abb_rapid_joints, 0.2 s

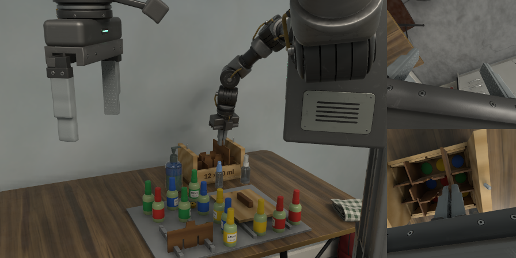R joints 75 75 -122 76 -37 -4 -32, 385 -695 887, 13 -17 -98, -80 -61 0, 3. L joints -7 135 11 125 -61 36 142, 368 445 1300, 0 0 -100, 0 100 0, 110. Torso joints 893. Base. Camera 127 914 1441, 22 -93 -29, -97 -23 0
T_ROB_R: MoveAbsJ [75.1,75.1,-121.9,76.4,-37.5,-4.2,-32.1], vmax, fine, tool0;
T_ROB_R: g_MoveTo 3.2;
T_ROB_L: MoveAbsJ [-7.4,135.5,11.1,124.9,-60.6,35.7,142.3], vmax, fine, tool0;
T_ROB_L: g_MoveTo 110.0;
Set_torso [892.7];
Set_base [0.0,0.0,0.0];

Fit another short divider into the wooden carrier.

T_ROB_R: MoveAbsJ [74.2,74.6,-122.0,75.8,-36.6,-4.0,-31.9], vmax, fine, tool0;
T_ROB_R: g_MoveTo 0.2;
Set_base [0.1,0.0,0.0];
